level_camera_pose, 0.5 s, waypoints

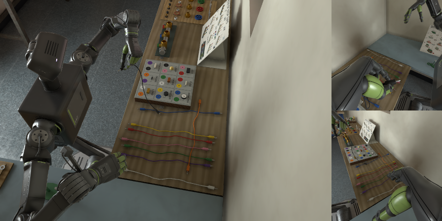R -194 869 397, -25 87 43, 86 -1 51, 96, tips 15 -12 123, 21 106 124, 4 106 125, -13 107 122, -28 104 102. L -172 886 893, -45 81 -36, -62 0 78, 0, tips 17 -37 124, 17 -58 125, 7 -45 62, -10 -43 56, -22 -42 51. Base. Camera 1247, 2 81 59, 100 -2 0
R451717349475587543586499551096t500500500i500500500m500500500r500500500l500500500 L457722473455581464438500578000t500500500i500500500m500500500r500500500l500500500 B500500500

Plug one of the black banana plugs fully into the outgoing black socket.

L463724495472594479441500581000t501490497i501510497l500500499
